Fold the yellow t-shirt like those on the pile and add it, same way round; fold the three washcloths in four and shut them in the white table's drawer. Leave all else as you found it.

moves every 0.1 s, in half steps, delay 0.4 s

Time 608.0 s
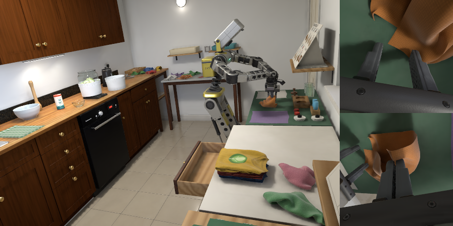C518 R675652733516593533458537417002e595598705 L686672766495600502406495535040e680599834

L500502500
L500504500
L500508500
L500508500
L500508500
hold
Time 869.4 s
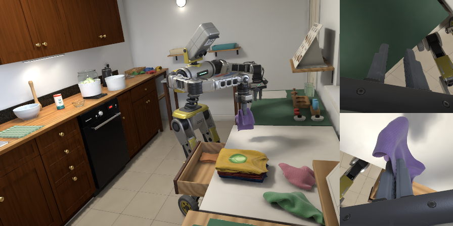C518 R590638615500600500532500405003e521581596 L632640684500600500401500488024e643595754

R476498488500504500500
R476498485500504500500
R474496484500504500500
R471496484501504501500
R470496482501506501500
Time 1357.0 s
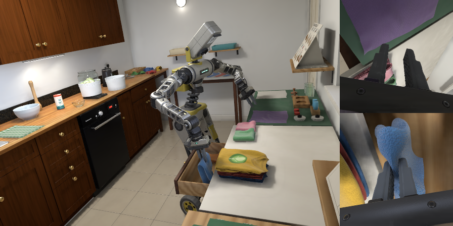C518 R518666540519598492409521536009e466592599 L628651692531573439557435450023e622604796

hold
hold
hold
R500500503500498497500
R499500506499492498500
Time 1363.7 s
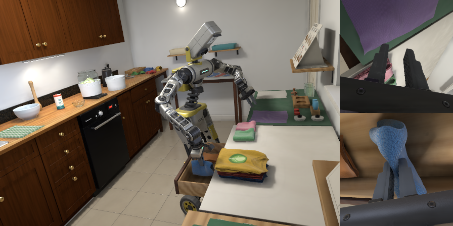C518 R516680556514596525465528411009e471600599 L628651692531573439557435450023e622604796

R496510485503500498500
R496510488
R494508489503500500500
R496506491503498500500
hold
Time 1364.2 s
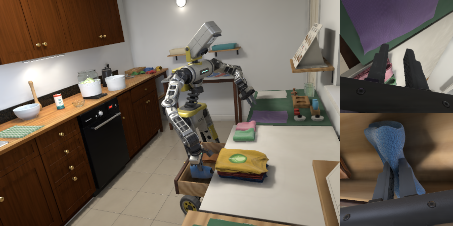C518 R514683550515595528466532412009e481605598 L628651692531573439557435450023e622604796

hold
R498500501
hold
R500500500502500499500
hold
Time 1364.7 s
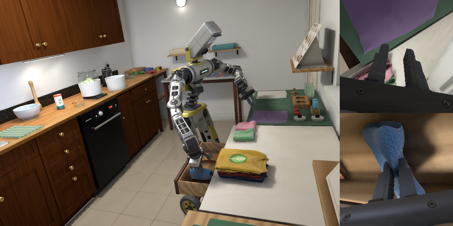C518 R513685548516594530467534412009e489607597 L628651692531573439557435450023e622604796

R501498502 L500504500
Re484504499 L500514500e500512500
Re476510498 L500522500e500524500
R498498501e473514498 L500528500e500530500
Re476516498 L500532500e500532500
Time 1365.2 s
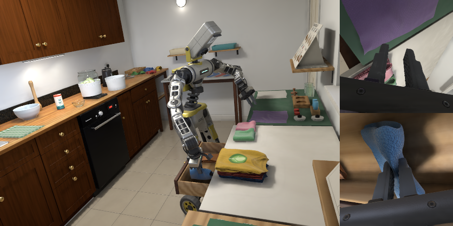C518 R513685548516594530466534412009e489607597 L628651692531573439557435450023e622604796

Re476518498 L500536500e500536500
Re480520497 L500536500e500536500
Re484518499 L500532500e500534500
R501500502e489516499 L500526500e500528500
R501502502502500499500e492512499 L500520500e500520500
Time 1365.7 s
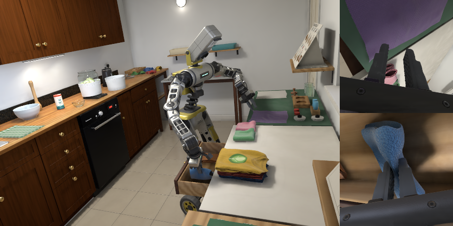C518 R513685548516594530466534412009e483610596 L628659692531573439557435450023e622610796

Re497508500 L500512500
hold
hold
hold
R499506496498500501500
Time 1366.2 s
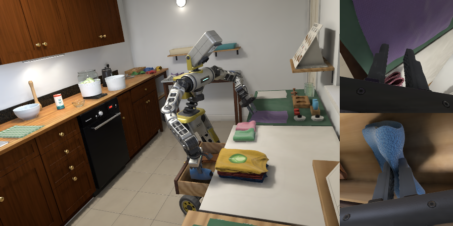C518 R513685548516594530466534412009e479614596 L628666692531573439557435450023e622619796

R497510490496500501500 L500500500
R495512486494500502500
R491516482490500503500
R490520477488500504500
R490524477485502504500
R492526476485502504500
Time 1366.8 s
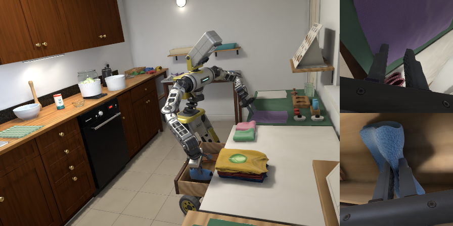C518 R513686547516595529466532412009e479615596 L628666692530573439557435450023e622619796

R491526474485500504500
R493526478485500504500
R491522482487500503500
R493516485490500503500
R496514488491500502500
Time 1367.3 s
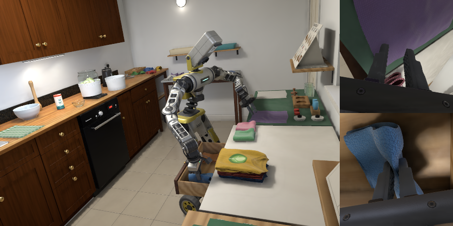C518 R510691542513597519464522409009e480616596 L628666692530573439557435450023e622619796

hold
hold
hold
R498506497497500502510
R499506496492500503519
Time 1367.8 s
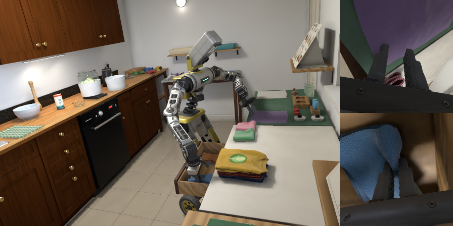C518 R508697537510599508463512408009e482618597 L628666692531573439557435450023e622619796

R499504496492500503500
R498500494492500503510
R497500492492500503500
R497500492494500502507
R498500494494500502500
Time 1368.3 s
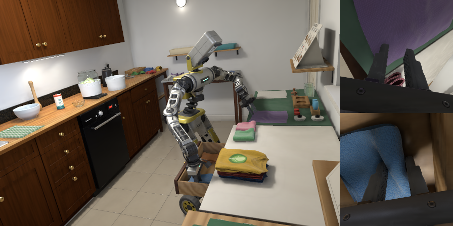C518 R508698536509599506463509407028e480618597 L628666692531574439557435450023e622619796

R499500496
R498496497
R499492498
R500486500
R500478500
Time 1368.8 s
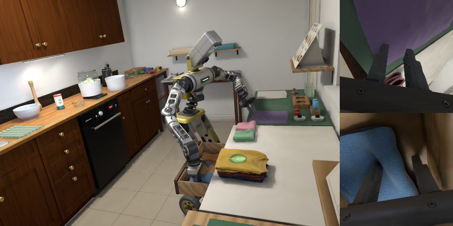C518 R508697534507600500463502407045e478617597 L628666692531573439557435450023e622619796

R500472500
R500468500
R501462502
R504456505
R503450508
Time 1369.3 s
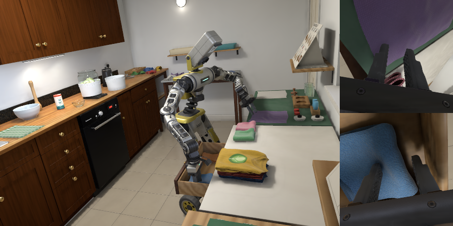C518 R507694534507600499463501407045e477616597 L628666692531573439557435450023e622619796

R503452510
R502470509500500500500
hold
hold
hold
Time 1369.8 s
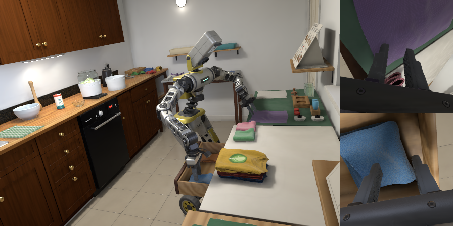C518 R508683535507600499463501407045e472610598 L628666692531573439557435450023e622619796

hold
R506498511499502498500
R510496523499504498500
R512494531499504498500
R513494533499506498500
R514494537499506498500
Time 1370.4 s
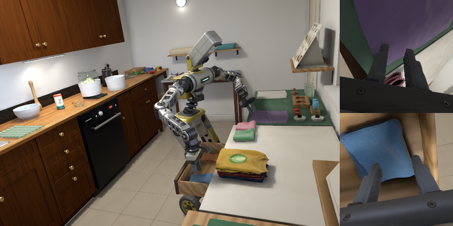C518 R508679536507600499463501407045e470608598 L628666692531573439557435450023e622619796

R517492542498506497500
R519492548499508496500
R521494554499510496500
R522494561499510496500
R525494566498510497500
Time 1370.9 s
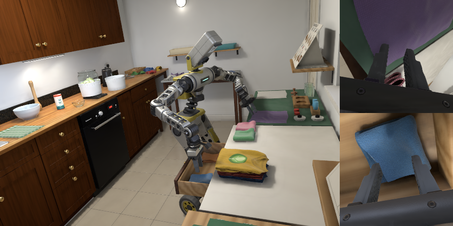C518 R511678544508600497459500409045e463603600 L628666692531573439557435450023e622619796

R528496569498512497500
R529500574498512494500
R530502578498512494500
R531502577499514496500
R533502576498514497500
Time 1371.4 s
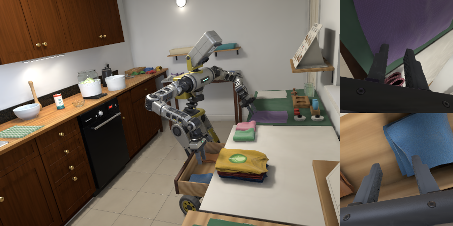C518 R518676560511599493451499413045e457595603 L628666692531573439557435450023e622619796

R532504574498512497500
R532506571498512497500
R531506567499512496500
R527506562499510496500
R525508556498510497491
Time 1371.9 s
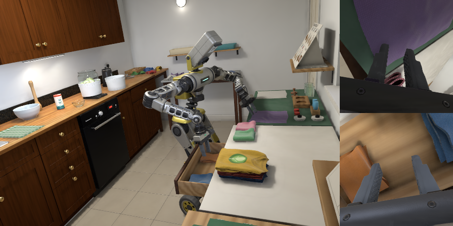C518 R526676580514598489441499420045e455592604 L628666692531573439557435450023e622619796

R522508549498508497500
R520508543498508497500
R516508538499506498500
R517506535499506498500
R515506529e518522494
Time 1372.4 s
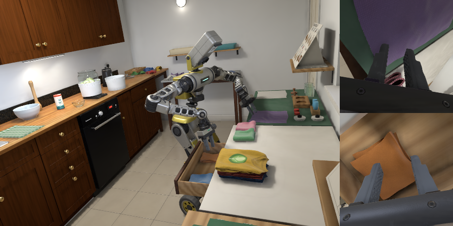C518 R534678598516598485432499426036e458598603 L628666692531573439557435450023e622619796

R512506526499504498500
R507502515
R502502506
hold
hold
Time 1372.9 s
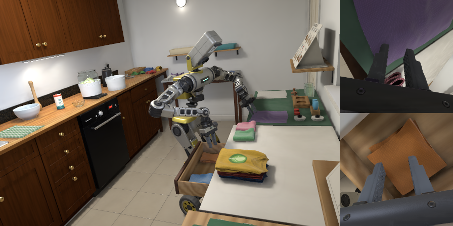C518 R539679607517597483428500430036e463606601 L628666692531573439557435450023e622619796

R501504502503496500500
R504508505504492502500
R506510505504488502500
R508512507504486502500
R509516508505482504500
